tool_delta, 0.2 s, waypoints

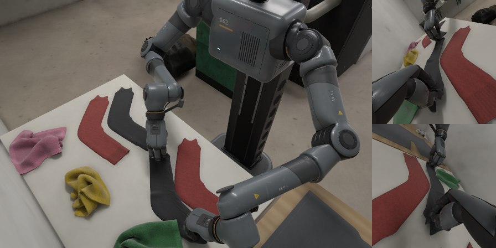R -88 791 574, 1 100 0, 0 0 -100, 0, tips 16 51 119, 24 54 124, 6 57 125, -13 51 121. L 44 793 298, 0 100 0, 82 0 -58, 0, tips 16 -45 121, 24 -57 124, 6 -57 124, -13 -52 121. Base. Camera 953, 0 74 67, 100 0 0

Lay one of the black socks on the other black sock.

R502497487t507524485i498480490m500488494r500501500 L504500487500500500500t506469482i498522489m500512495r500500500 B500500500
